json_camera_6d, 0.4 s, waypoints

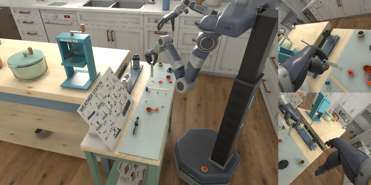R 212 -493 1608, -15 81 57, -97 0 -25, 96, tips 15 -12 123, 21 106 124, 4 106 125, -13 107 122, -28 104 102. L 93 -211 1480, 2 79 61, 71 42 -56, 12, tips 15 -34 124, 24 -61 125, 6 -60 124, -9 -41 57, -21 -41 52. Base. Camera 1705, -2 -80 -61
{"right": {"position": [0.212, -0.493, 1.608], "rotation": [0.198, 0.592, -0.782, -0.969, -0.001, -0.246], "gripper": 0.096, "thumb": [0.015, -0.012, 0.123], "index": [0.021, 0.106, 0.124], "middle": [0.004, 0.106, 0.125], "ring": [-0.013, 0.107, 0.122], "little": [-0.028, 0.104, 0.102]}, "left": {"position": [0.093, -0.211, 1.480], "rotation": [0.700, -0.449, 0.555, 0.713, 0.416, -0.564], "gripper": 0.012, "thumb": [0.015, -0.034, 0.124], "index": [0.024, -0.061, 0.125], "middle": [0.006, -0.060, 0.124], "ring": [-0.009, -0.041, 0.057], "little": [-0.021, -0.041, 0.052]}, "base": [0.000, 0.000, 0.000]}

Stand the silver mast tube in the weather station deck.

{"right": {"position": [0.211, -0.493, 1.609], "rotation": [0.198, 0.591, -0.782, -0.969, -0.001, -0.246], "gripper": 0.096, "thumb": [0.015, -0.012, 0.123], "index": [0.021, 0.106, 0.124], "middle": [0.004, 0.106, 0.125], "ring": [-0.013, 0.107, 0.122], "little": [-0.028, 0.104, 0.102]}, "left": {"position": [0.043, -0.288, 1.442], "rotation": [0.701, -0.449, 0.554, 0.713, 0.415, -0.565], "gripper": 0.000, "thumb": [0.016, -0.041, 0.122], "index": [0.023, -0.055, 0.123], "middle": [0.006, -0.058, 0.123], "ring": [-0.010, -0.041, 0.057], "little": [-0.021, -0.041, 0.052]}, "base": [0.000, 0.000, 0.000]}
